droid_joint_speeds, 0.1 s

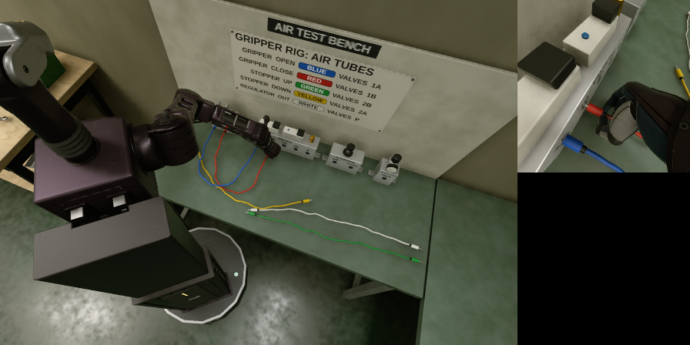R joints 59 4 127 95 -36 -49 13, 266 -482 34, 50 8 -86, -60 -69 -41, 0, tips 13 32 90, 15 47 92, 6 38 53, -9 36 47, -18 35 43. Torso joints 864. Base. Camera -328 -222 1046, 44 -16 -89, -33 -94 1

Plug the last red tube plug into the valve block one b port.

[0.01, 0.06, -0.01, -0.11, -0.10, 0.05, 0.07, 0.99, 0.000, 0.000, 0.000, 0.000, 0.000, 0.000, 0.000, 0.000, 0.000, 0.000, 0.000, 0.000, 0.000, 0.000, 0.000, 0.000, 0.000, 0.000, 0.00]
